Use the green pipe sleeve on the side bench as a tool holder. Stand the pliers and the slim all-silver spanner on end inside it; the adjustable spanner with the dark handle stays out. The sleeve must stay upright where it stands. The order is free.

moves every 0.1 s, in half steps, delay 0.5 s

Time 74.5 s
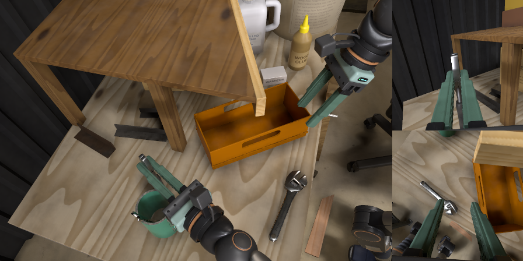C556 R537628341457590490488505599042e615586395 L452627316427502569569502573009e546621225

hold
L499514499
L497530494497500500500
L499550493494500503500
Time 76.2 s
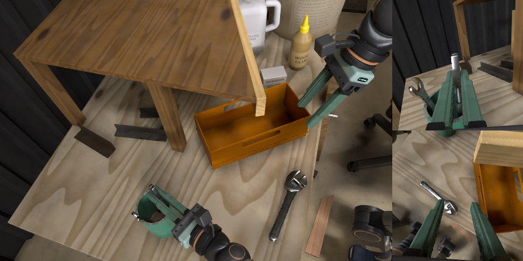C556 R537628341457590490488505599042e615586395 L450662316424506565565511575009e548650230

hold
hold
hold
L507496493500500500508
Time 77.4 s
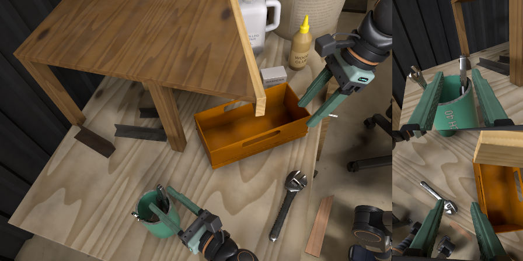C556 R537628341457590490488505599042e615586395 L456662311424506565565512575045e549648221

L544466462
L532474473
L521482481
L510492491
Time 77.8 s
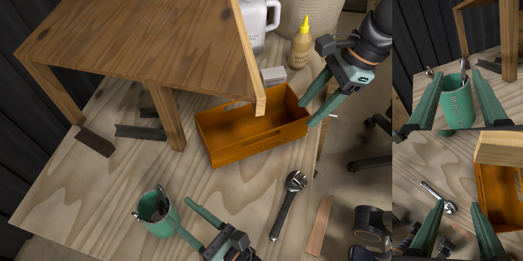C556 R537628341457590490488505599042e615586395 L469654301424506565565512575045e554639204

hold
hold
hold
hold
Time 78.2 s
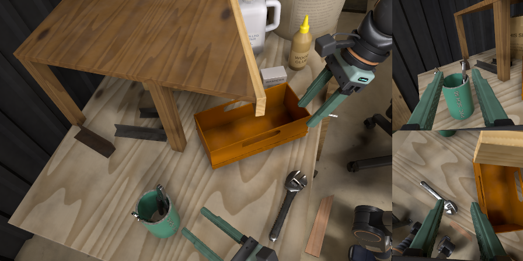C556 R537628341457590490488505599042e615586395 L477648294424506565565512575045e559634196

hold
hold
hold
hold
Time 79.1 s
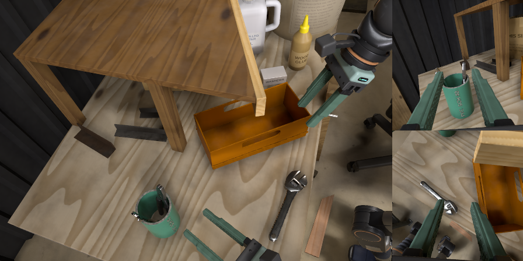C556 R537628341457590490488505599042e615586395 L477648294424506565565512575045e560634195

done
